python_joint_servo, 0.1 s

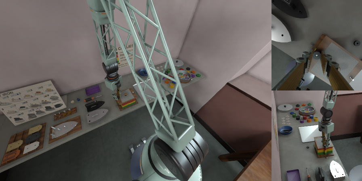R joints -8 38 130 1 13 -19, 603 80 140, 0 0 -100, 45 -89 0, 29. Torso joints 252. Base. Head -28 49. Camera 49 174 838, 58 -31 -75, -47 -88 0
arm.servo_j([-0.138, 0.656, 2.264, 0.012, 0.222, -0.340])
arm.gripper.move(0.029)
torso.move(0.252)
base.move(0.000, 0.000, 0.000)
head.move(-0.485, 0.850)

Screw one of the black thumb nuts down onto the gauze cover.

arm.servo_j([-0.138, 0.656, 2.265, 0.014, 0.221, 0.007])
arm.gripper.move(0.020)
head.move(-0.482, 0.848)
